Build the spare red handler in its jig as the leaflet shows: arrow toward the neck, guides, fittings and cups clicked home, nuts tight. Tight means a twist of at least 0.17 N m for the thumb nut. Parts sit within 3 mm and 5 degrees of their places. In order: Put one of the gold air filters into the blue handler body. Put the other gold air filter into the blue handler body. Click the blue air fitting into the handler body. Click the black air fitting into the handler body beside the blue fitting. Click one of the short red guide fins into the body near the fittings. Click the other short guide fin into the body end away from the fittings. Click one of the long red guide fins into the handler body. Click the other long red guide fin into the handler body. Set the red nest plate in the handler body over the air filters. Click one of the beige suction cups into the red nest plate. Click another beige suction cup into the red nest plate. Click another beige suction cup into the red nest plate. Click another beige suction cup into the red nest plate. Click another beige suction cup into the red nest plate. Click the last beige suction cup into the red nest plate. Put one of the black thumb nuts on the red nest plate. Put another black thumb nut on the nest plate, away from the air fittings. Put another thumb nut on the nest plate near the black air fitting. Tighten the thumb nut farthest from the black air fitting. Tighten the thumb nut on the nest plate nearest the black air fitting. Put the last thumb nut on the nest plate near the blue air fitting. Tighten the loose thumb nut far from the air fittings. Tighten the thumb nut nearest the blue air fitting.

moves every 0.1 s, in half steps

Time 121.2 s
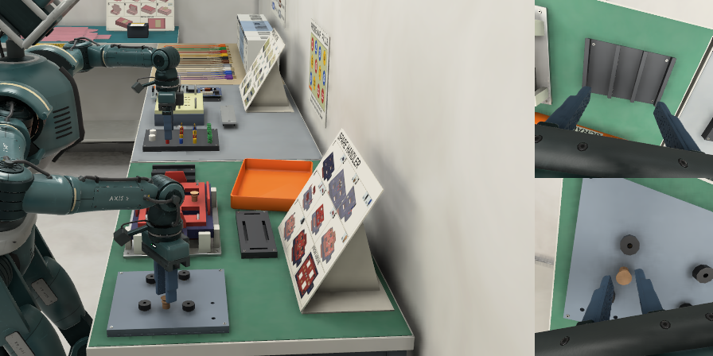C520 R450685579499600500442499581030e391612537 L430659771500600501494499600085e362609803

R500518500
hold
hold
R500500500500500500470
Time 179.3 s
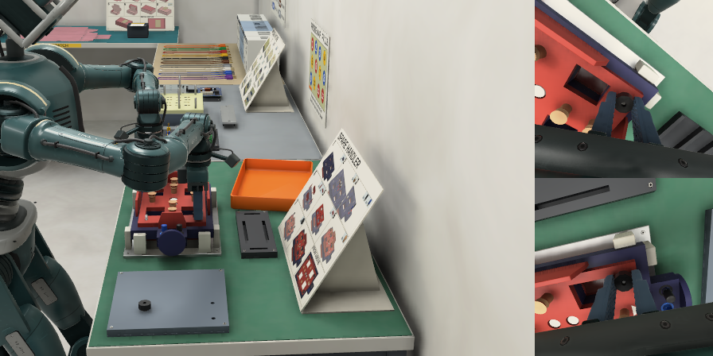C520 R460675658500600499501499400022e442618586 L425675713500600500463500593022e407619786

R500500500500606498500 L500502500500604498500
R500500500500604498500 L500502500500604500500
R500500500502604498500 L500502500500606500500
R500500500502604498500e498504498 L500502500502604498500e504488500
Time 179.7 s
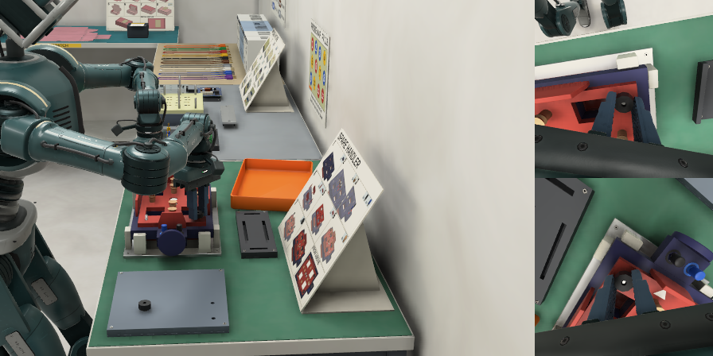C520 R459675658500600499430499429022e441620586 L425675713500600500540500592022e407618786

R500500500502606498500 L500502500502604498500
R500500500502606498500 L500502500502606498500
R500500500502604498500 L500502500502606500500
R500500500500604498500 L500502500502606498500
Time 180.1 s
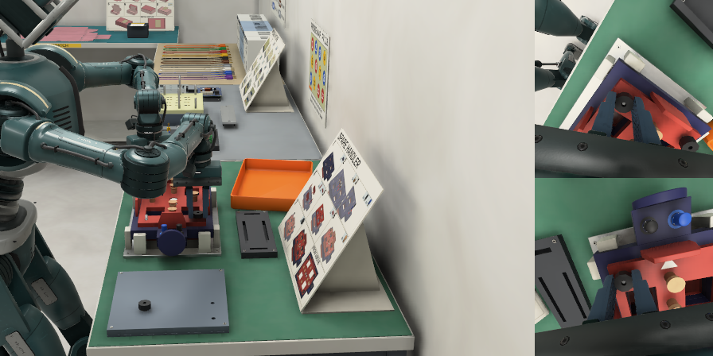C520 R459675658500600499400500500022e441621586 L425675713500600500593500537022e407616786

R500500500500606498500e500504500 L500502500500604498500e500488498
R500500500502606498500 L500502500500606498500
R500500500500604498500 L500502500502606498500
R500500500500604498500 L500502500502604498500
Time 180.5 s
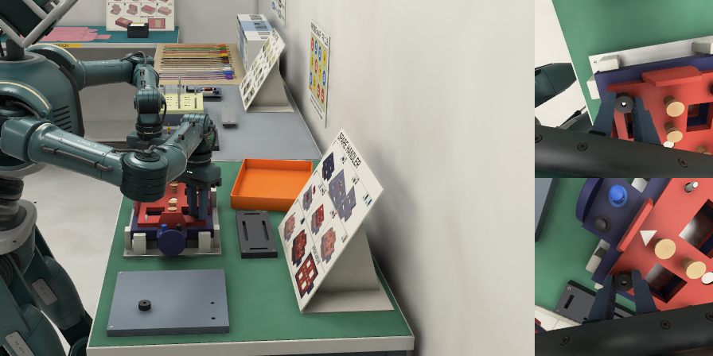C520 R459675658500600499429500571022e441623586 L425675713500600500592500460022e408614786

R500500500500604498500 L500502500500604498500
R500500500500606498500e498508500 L500502500500604498500e500490500
R500502500500606498500 L500502500500604498500
R500502500500604498500 L500502500500606498500
